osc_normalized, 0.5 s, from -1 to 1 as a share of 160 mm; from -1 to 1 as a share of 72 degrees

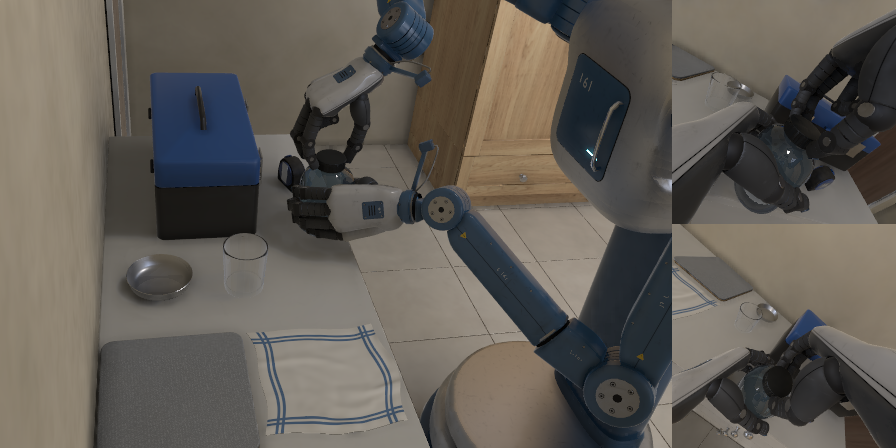R 610 -155 166, 0 -2 -100, 99 11 0, 49, tips 21 31 176, 34 104 178, 9 99 178, -14 60 80, -31 59 72. L 618 -164 81, 29 -88 -38, -95 -31 -1, 103, tips 22 3 178, 29 -120 178, 6 -124 178, -18 -126 173, -39 -122 155. Camera 950 1039 864, -24 -79 -57, -97 22 11

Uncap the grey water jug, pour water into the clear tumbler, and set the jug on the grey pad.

[-0.002, -0.001, 0.000, -0.002, 0.008, 0.482, 0.49, 0.000, 0.000, 0.000, -0.005, -0.007, -0.005, 0.000, 0.000, 0.000, 0.000, 0.000, 0.000, 0.000, 0.000, 0.000, 0.000, -0.001, 0.000, 0.000, 0.000, 0.000, -0.30, 0.000, 0.000, 0.000, 0.000, 0.000, 0.000, 0.000, 0.000, 0.000, 0.000, 0.000, 0.000, 0.000, 0.000, 0.000]
